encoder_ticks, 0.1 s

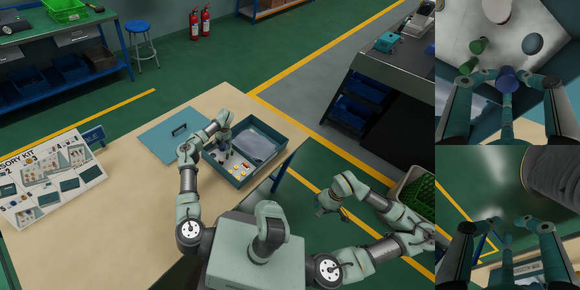R joints 98 64 -76 136 -118 128 119, 330 -282 149, 0 0 -100, 1 100 0, 27, tips 0 -21 146, 19 11 147, -19 11 147. L joints 85 24 -75 56 -141 117 114, 652 225 56, 4 0 -100, -55 84 -3, 39, tips 0 27 147, 24 -13 146, -25 -15 146. Torso joints 261. Base. Camera -182 113 1062, 63 11 -77, 23 -97 5
3169,2778,1182,3594,710,3500,3403,27,0,-21,146,19,11,147,-19,11,147,3014,2325,1191,2687,439,3381,3348,39,0,27,147,24,-13,146,-25,-15,146,261,0,0,2048

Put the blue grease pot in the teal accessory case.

3169,2778,1182,3594,710,3500,3403,27,0,-21,147,19,11,147,-19,11,147,3011,2324,1193,2684,439,3376,3349,24,0,22,146,19,-11,144,-19,-12,145,261,0,0,2048
